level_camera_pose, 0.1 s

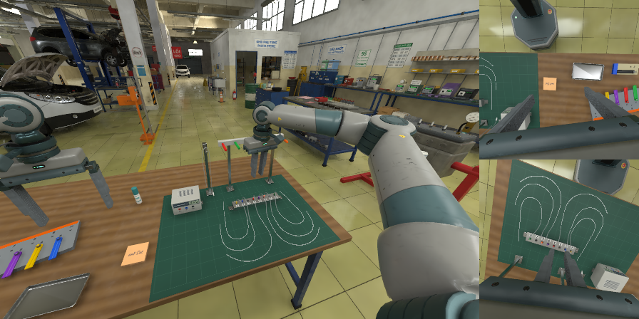R 76 398 585, -4 100 5, -89 -2 -45, 26. L -430 336 314, 0 100 0, -90 0 -44, 128. Camera 620, 0 49 87, 100 0 0
R519600396496600505411498455026 L392584328500600500410500456128

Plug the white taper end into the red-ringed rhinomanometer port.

R506611399486598516412495453026
